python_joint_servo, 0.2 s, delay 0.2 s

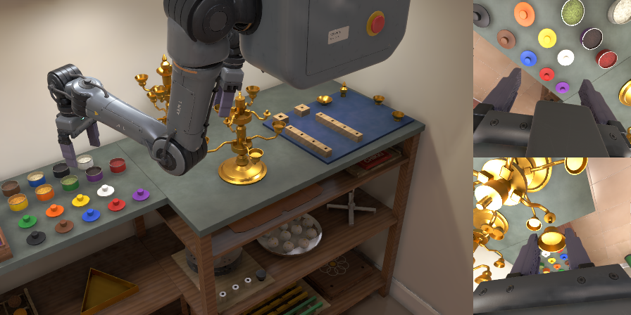R joints 89 6 -106 120 -67 -18 128, 291 63 263, 9 21 -97, -96 28 -3, 40. L joints 10 3 21 97 -3 -107 16, 460 400 170, 0 0 -100, 57 -82 0, 94. Torso joints 655. Base. Camera -722 682 898, 70 -45 -56, -56 -82 -3
right.servo_j([1.550, 0.097, -1.847, 2.094, -1.172, -0.320, 2.226])
right.gripper.move(0.040)
left.servo_j([0.180, 0.048, 0.374, 1.690, -0.057, -1.875, 0.285])
left.gripper.move(0.094)
torso.move(0.655)
base.move(0.000, 0.000, 0.000)

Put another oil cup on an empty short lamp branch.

right.servo_j([1.541, 0.106, -1.852, 2.089, -1.173, -0.302, 2.216])
right.gripper.move(0.030)
